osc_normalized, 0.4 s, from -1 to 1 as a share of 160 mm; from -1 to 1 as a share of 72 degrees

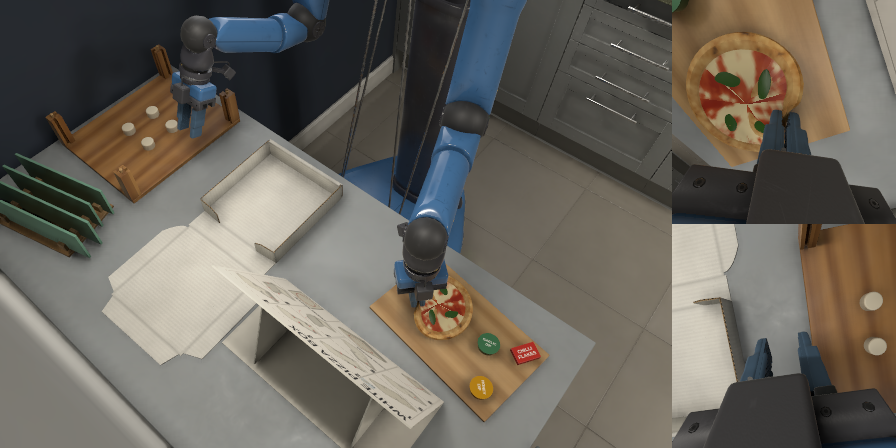R 556 -250 146, 40 1 -92, 2 -100 0, 32. L 533 393 54, -2 4 -100, 72 -69 -4, 7. Base. Camera 1037 615 1109, -42 -37 -83, -64 76 -1

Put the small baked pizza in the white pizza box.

[0.000, 0.000, 0.000, 0.000, 0.000, 0.000, 0.33, -0.083, 0.069, 0.396, 0.001, -0.119, 0.001, 0.84, 0.000, 0.000, 0.000]
